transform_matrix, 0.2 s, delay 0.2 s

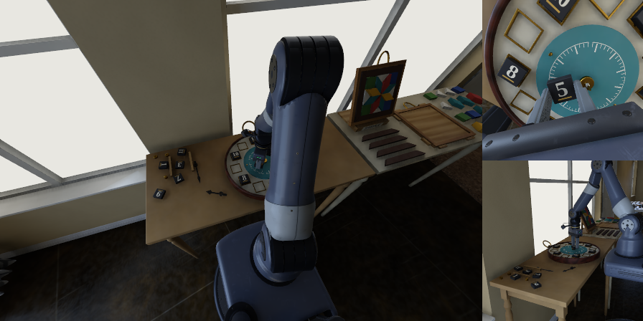R 425 -90 78, 0 1 -100, 82 -57 0, 39. Base. Camera 10 131 734, 56 -18 -81, -30 -95 0
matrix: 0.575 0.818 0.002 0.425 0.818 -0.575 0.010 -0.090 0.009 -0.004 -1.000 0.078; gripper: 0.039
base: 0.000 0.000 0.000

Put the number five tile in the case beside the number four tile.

matrix: 0.973 0.230 -0.001 0.355 0.230 -0.973 0.005 -0.171 0.000 -0.006 -1.000 0.075; gripper: 0.000
